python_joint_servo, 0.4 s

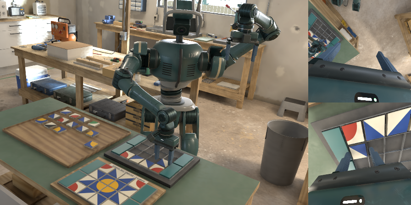R joints 85 15 -103 61 -87 75 84, 568 -94 43, -1 1 -100, -62 -79 0, 57. L joints 157 47 -119 99 -45 107 -132, 349 242 458, 1 0 -100, 0 100 0, 110. Torso joints 425. Base. Camera 1681 -238 750, -93 7 -37, 5 100 7
right.servo_j([1.477, 0.263, -1.792, 1.061, -1.520, 1.309, 1.463])
right.gripper.move(0.057)
left.servo_j([2.740, 0.814, -2.072, 1.731, -0.779, 1.860, -2.306])
left.gripper.move(0.110)
torso.move(0.425)
base.move(0.000, 0.000, 0.000)

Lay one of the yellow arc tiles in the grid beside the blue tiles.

right.servo_j([1.539, 0.570, -1.810, 1.439, -1.555, 1.310, 1.524])
